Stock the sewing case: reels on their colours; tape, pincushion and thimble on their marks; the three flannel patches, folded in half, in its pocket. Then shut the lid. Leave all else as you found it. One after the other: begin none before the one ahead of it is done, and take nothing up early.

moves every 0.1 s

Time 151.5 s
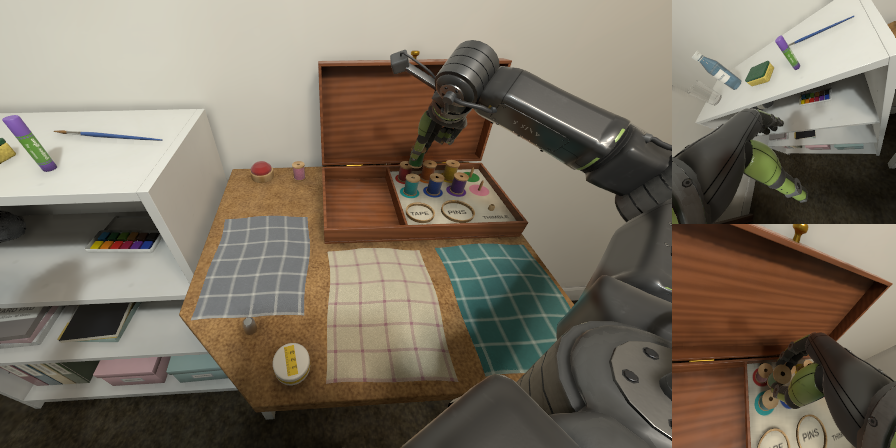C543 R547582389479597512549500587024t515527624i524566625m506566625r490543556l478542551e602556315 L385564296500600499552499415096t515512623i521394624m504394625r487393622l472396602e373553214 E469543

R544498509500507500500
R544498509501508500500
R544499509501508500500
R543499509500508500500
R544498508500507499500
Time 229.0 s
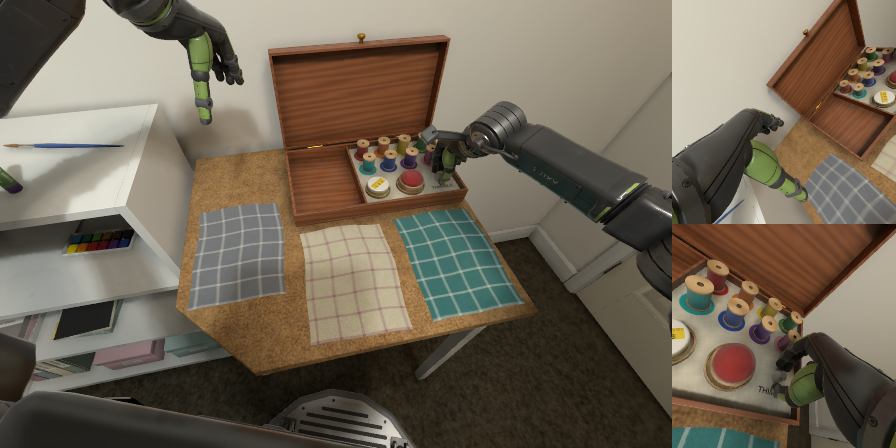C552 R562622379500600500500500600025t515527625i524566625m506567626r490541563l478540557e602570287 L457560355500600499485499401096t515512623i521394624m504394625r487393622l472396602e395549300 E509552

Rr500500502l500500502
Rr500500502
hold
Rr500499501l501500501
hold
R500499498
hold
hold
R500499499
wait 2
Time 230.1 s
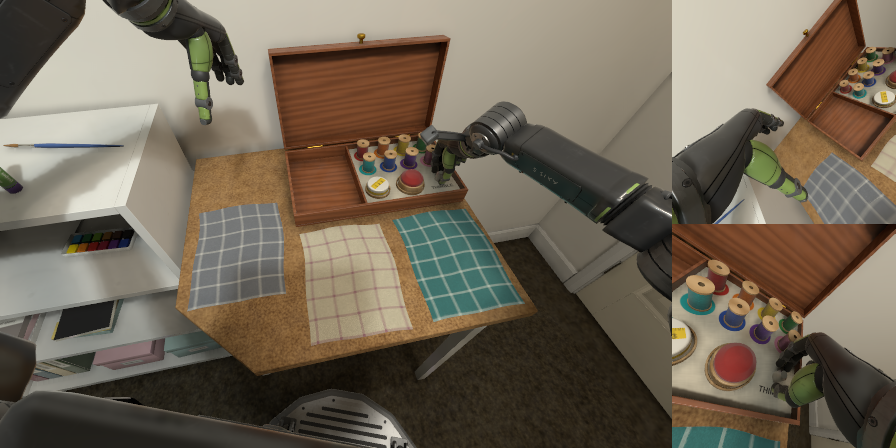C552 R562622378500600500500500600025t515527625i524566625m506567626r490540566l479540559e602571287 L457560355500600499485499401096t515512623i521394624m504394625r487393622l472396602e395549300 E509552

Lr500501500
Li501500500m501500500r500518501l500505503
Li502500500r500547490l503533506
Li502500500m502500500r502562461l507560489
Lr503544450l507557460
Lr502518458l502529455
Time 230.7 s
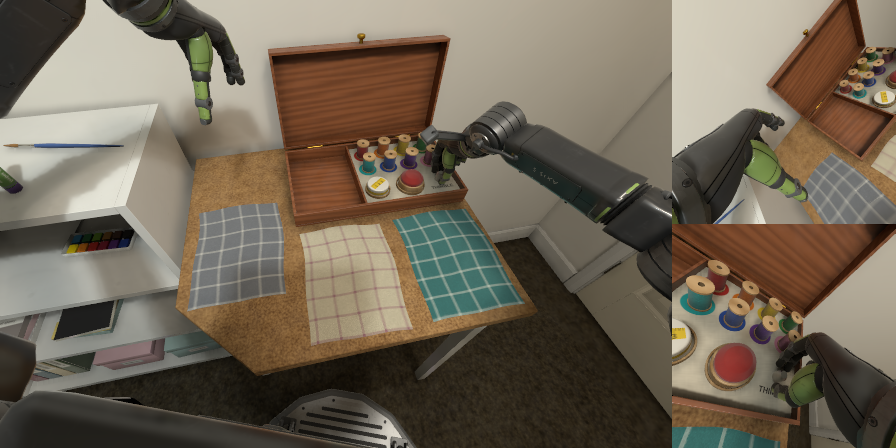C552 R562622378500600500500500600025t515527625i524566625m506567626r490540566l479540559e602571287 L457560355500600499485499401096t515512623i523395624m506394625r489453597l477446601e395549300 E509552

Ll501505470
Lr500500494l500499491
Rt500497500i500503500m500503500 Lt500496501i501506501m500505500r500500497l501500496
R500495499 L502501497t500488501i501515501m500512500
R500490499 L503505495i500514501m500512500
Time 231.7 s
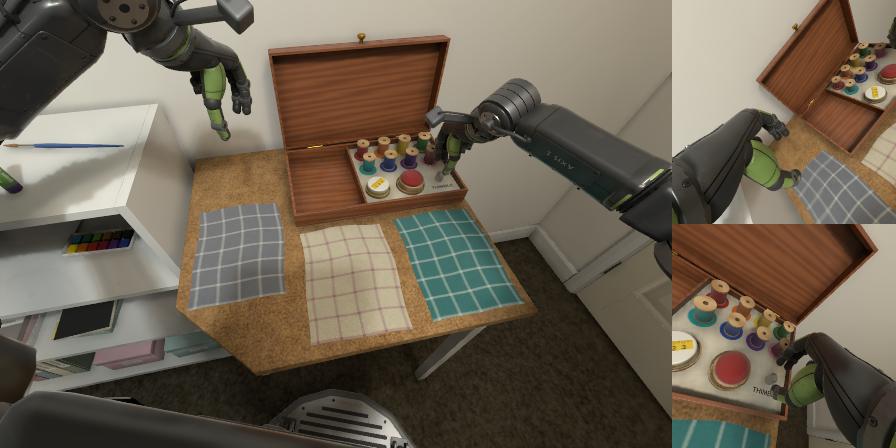C552 R561611376500600500498500600030t515524625i524569625m506570626r490540566l479540559e604566287 L461568350500600499485499401052t515487624i524421626m506419625r490460566l479461560e394553299 E509552

R491491478500492500500 L516518482t500490500i500505500m500512500
R488495475500491500500 L517517480t500492500i500506500m500505500
R487497474500490500500 L517517480t500498500m500504500
R488498474500490500500 L517518481t500497500
R488497474500491500500 L516518481t500496499i500503499m500504499l500500499
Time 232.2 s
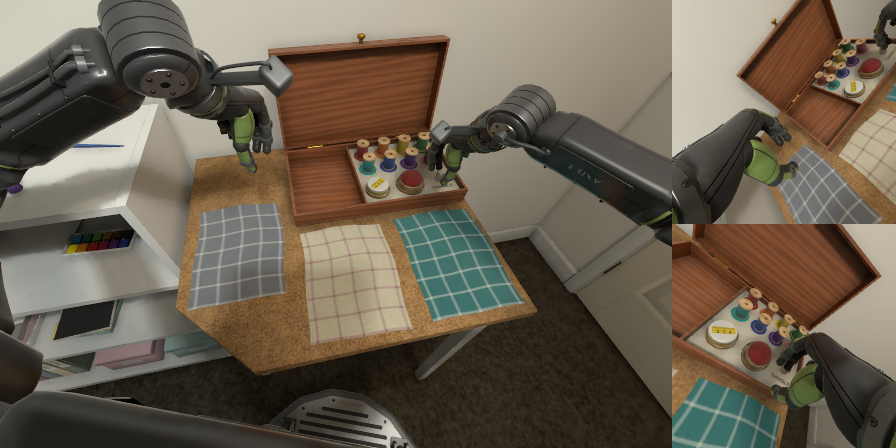C552 R555608364500600501481499598030t515524625i524569625m506570626r490540566l479540559e611565281 L470579340500600499485499401033t515478624i524430626m506430625r490460566l479461560e396557301 E509552

R487497474499491500500 L516518481t500498500i500501500m500501500
R487497474499490500500 L516518481
R488497475500490500500 L516517481501500500500i500499500
R487497474500490501500 L517518480
R487498474500491501500 L516518481e512506508
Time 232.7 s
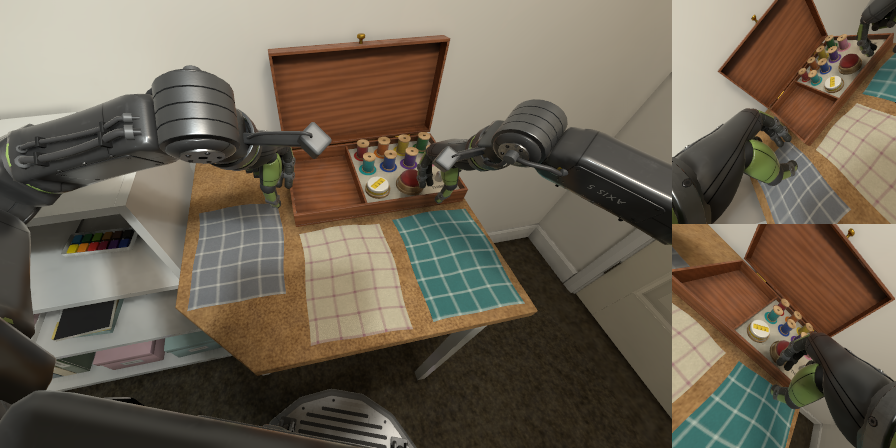C552 R548607350500600501463499593030t515524625i524569625m506570626r490540566l479540559e615565276 L479589330500600500485500401030t515476624i524431625m506431625r490460566l479461559e401562305 E509552

R487500475500491500500 L515518482
R485504476499490500500 L513519484
R483508477499490500500 L510522486
R482510478500490500500 L508523488
R482512478500489500500 L508523488
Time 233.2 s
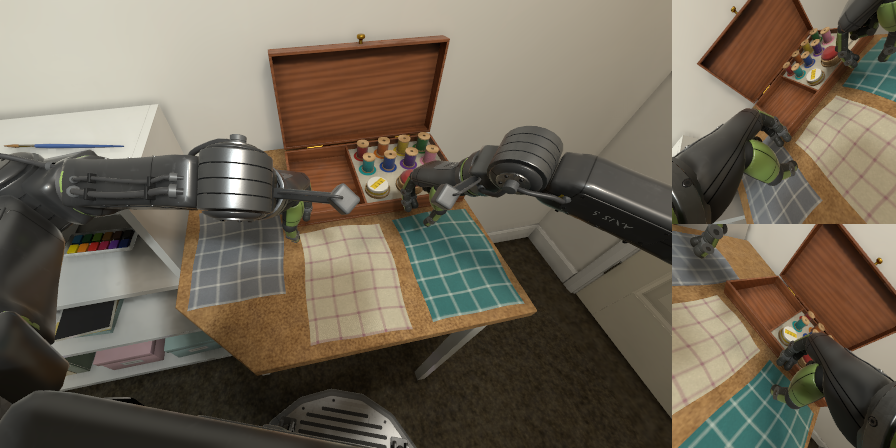C552 R540610337499600500447499585030t515524625i524569625m506570626r490540566l479540559e617567274 L485601322500600500485500401030t515476624i524431625m506431625r490460566l479461559e407568308 E509552

R482513478500489500500 L508523488
R482513478500490500500 L508524488
R482512478500490500500 L507524489
R482512479500490500500 L507523489
R483512480500491500500 L507520490e508512500
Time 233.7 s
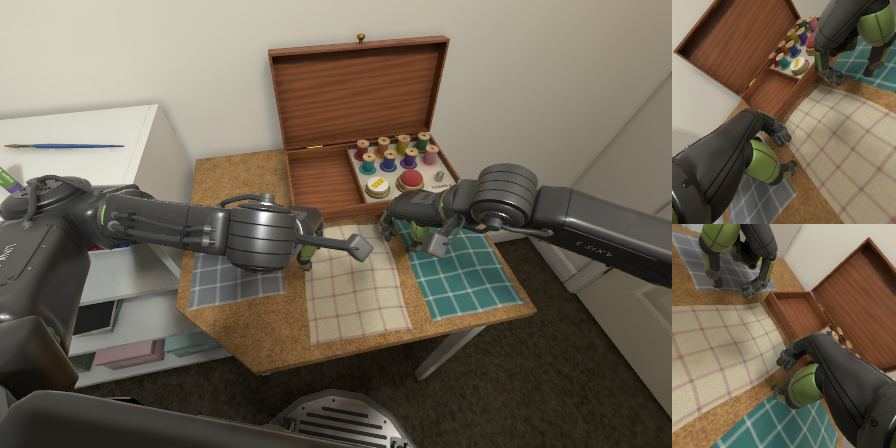C552 R530618326500600500431500573030t515524625i524569625m506570626r490540566l479540559e616572274 L490614316500600500485500401030t515476624i524431625m506431625r490460566l479461559e412577308 E509552

R486510482500492500500 L505518491e507511499
R490507487500493500500 L504514493e504507500
R492505491500495500500 L503510495e503505500
R495502495 L502504497
hold
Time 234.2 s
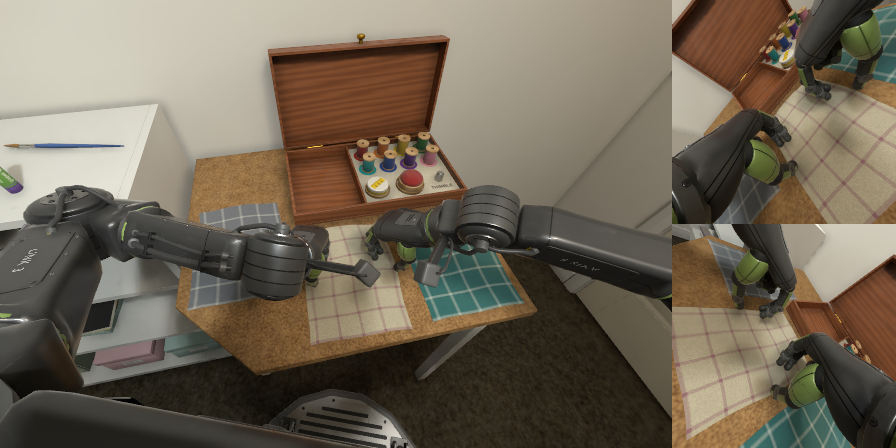C552 R525622319500600500424499565030t515524625i524569625m506570626r490540566l479540559e614574275 L492621313500600500485500401030t515476624i524431625m506431625r490460566l479461559e414581308 E509552

hold
hold
hold
R500499499
L499498499
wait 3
R500500499 L500500499500499500500
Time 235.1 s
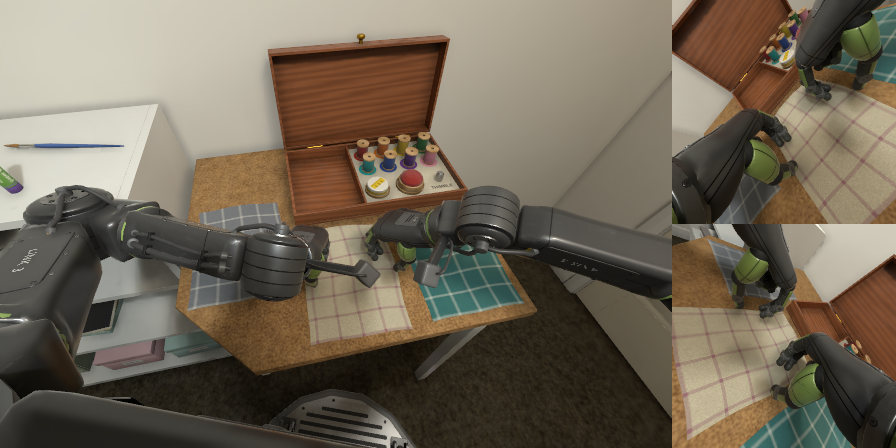C552 R525622319500600500424499565030t515524625i524569625m506570626r490540566l479540559e614574275 L492621313500600500485500401030t515476624i524431625m506431625r490460566l479461559e414580308 E509552

R500502498 L500502499
R500504498 L500505498
R500505498 L499505498
R500505498 L499505498
R500505498 L499505499
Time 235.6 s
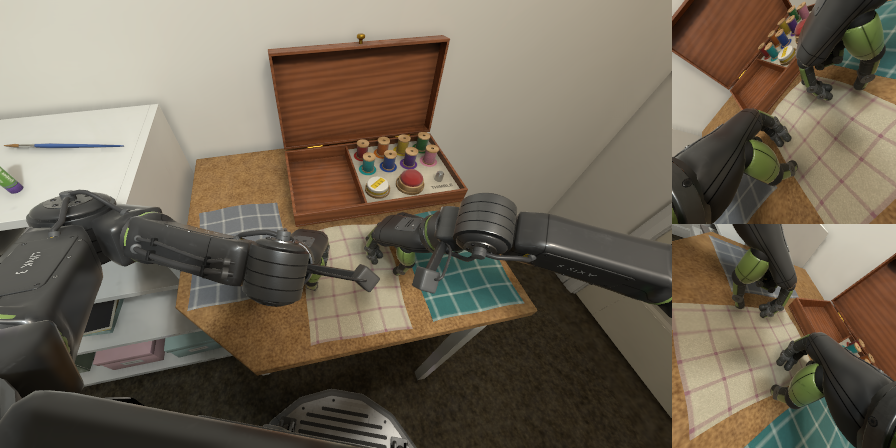C552 R525625319500600500424499565030t515524625i524569625m506570626r490540566l479540559e615575274 L491624313500600500486500401030t515476624i524431625m506431625r490460566l479461559e414582307 E509552

R500504498 L500505499
R500504498 L500505498
R500505499 L500505498
R500505499 L499504499
R500505499 L499505499
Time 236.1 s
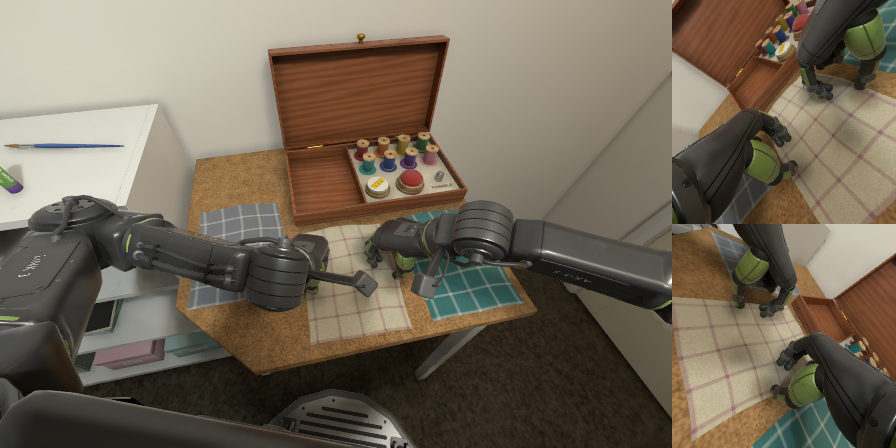C552 R525628318499600500424499565030t515524625i524569625m506570626r490540566l479540559e615577273 L491627313500600500486500401030t515476624i524431625m506431625r490460566l479461559e413584306 E509552

R500505499 L500505499
R500503499 L500503500
R500499499 L500499499
hold
Rt501500500
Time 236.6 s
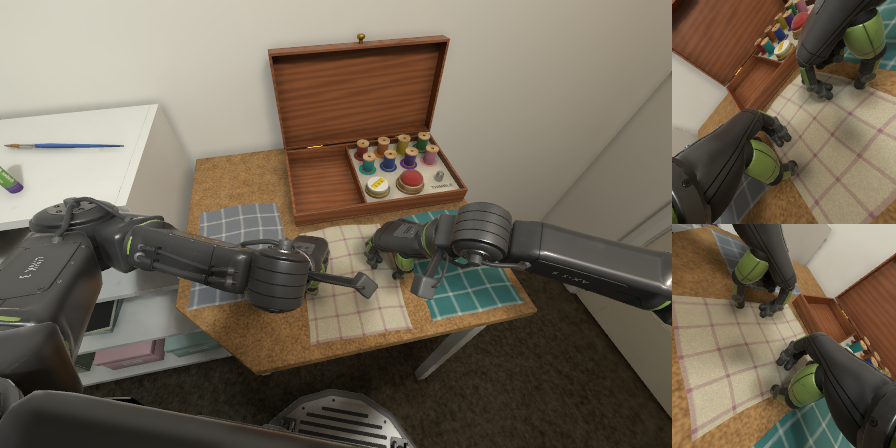C552 R525628318500600500424500565030t515524625i524569625m506570626r490540566l479540559e615577273 L491628312500600500486500401030t515476624i524431625m506431625r490460566l479461559e413584306 E509552

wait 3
L500499500
R500500500 L500500500
hold
R500501499 L499501499
Rt501500499
Lm501499500
hold
Rm500499499
Lm500499500
Rt500499501
Rt500502500i499498500m500498500
Rt501509499i499494499m500495499r500501498l500500498 Lt500495500i500504500m500504500
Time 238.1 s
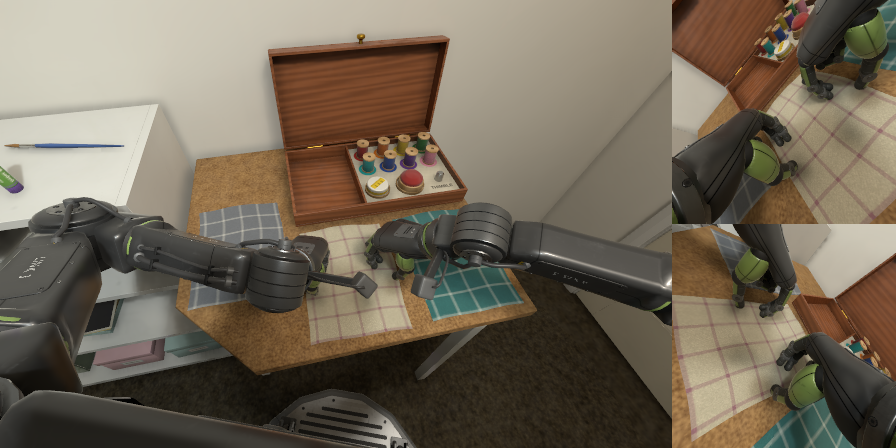C552 R525628319499600500424499565030t515524624i524569625m506568625r490540566l479540559e615577273 L491628313500600500486500401030t515476624i524431625m507430625r490460566l479461559e413584306 E509552

Rt502521494i499488497m500490497r500500497
Rt503532488i498483495m499485494r500500497l500500497 Li500505500m500505500
Rt503527488i498486495m499486494r500500497 Lt500494500i500505500m500505500
R499499500t502516493i499490497m500490497r500500497l501501498 Li500505500m500505500
Rt498481508i502507503m501508506r500500499l501500500 Lt500493499i500505500m500505500
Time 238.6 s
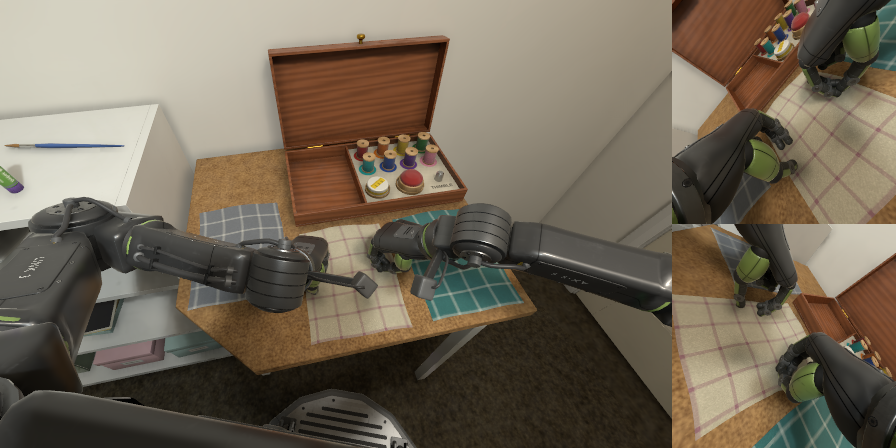C552 R525629318500600500424500565000t517549616i522556623m505553620r490540561l479540556e614578273 L491627312500600500486500401021t515474625i524438625m507438625r490460566l479461559e413584306 E509552

R500499499t498486508i501503503m501505506r500500505l500499504 L500499500500500500500t500491499i500505500m500505500
Rt498490506i501501502m500502504 Li500505500m500505500
Rt500501502i501499501m500497501 Lt500494500i500505500m500505500
Rt500503501i500497501m500495500 Lt500496500i500505500m500505500
Rt500505500i500496500m500495500 Lt500495500i500505500m500505500
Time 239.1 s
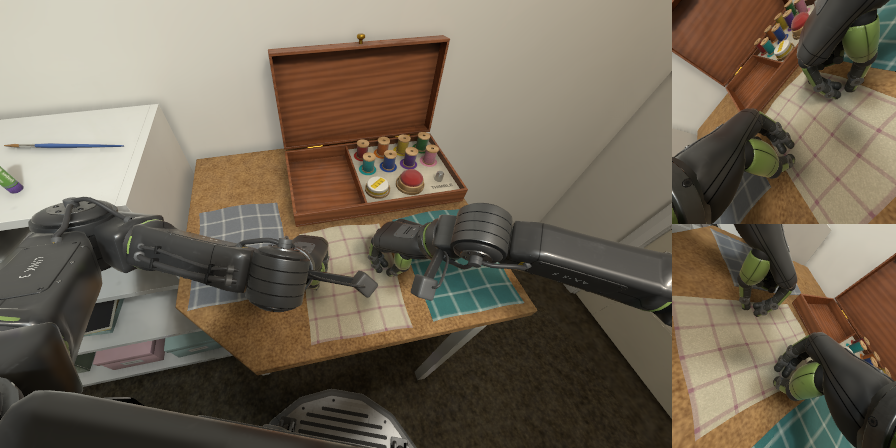C552 R525628318499600500424499565003t515538625i524557625m506555625r490540566l479539560e615577273 L491627313500600499486499401004t515464625i524445626m507445625r490460566l479461559e413584306 E509552

Rt500506500i500495500m500495500 L500500499t500495500i500506500m500505500
Rt500507500i500494500m500495500 Lt500495500i500506499m500505500
R500501500t500502499i500495500m500495500 L499501499t500495500i499506499m500505500
Ri500494499 Lt500493500
Rt501518494i498492497m499493496r500500498l500500499 Lt500493499
